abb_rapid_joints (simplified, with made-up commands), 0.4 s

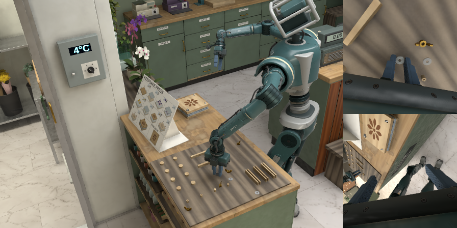R joints 92 34 -95 74 -54 74 -160, 526 -93 1069, -16 55 -82, 19 -80 -57, 110. L joints 52 114 -100 100 101 -43 73, 154 611 890, 1 0 -100, -100 -6 -1, 19. Torso joints 474. Base. Camera -448 1700 2034, 52 -67 -54, -82 -57 -9
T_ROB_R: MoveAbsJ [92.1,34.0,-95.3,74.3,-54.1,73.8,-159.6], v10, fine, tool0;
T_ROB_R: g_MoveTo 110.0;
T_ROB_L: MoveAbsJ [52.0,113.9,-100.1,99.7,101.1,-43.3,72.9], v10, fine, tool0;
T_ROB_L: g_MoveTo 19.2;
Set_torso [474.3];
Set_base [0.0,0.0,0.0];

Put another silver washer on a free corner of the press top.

T_ROB_R: MoveAbsJ [92.1,34.0,-95.3,74.4,-54.1,73.8,-159.5], v10, fine, tool0;
T_ROB_L: MoveAbsJ [50.8,112.1,-87.9,107.4,99.4,-53.7,84.1], v300, fine, tool0;
T_ROB_L: g_MoveTo 14.9;
Set_base [-0.1,-0.2,0.0];
